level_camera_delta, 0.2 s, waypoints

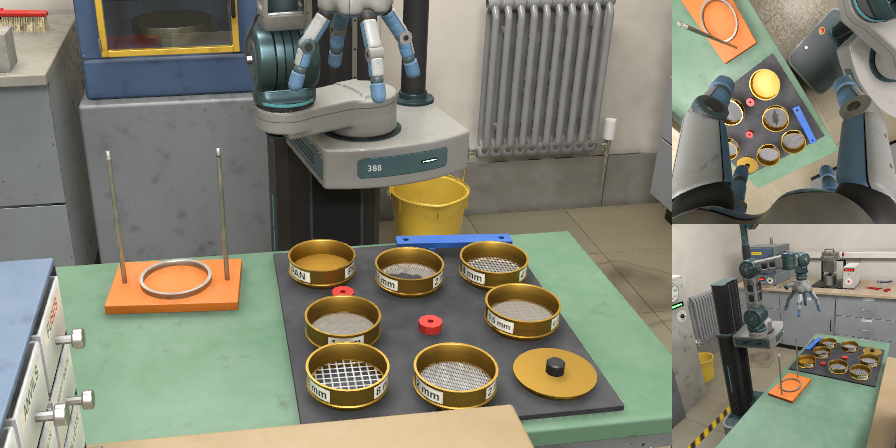R 27 381 1266, 0 100 0, 94 0 33, 160, tips 0 -93 158, 93 0 158, 0 93 158, -93 0 158. Base. Camera 707, 0 45 89, 100 0 0

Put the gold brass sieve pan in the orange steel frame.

R500500500500500500500 B509500453
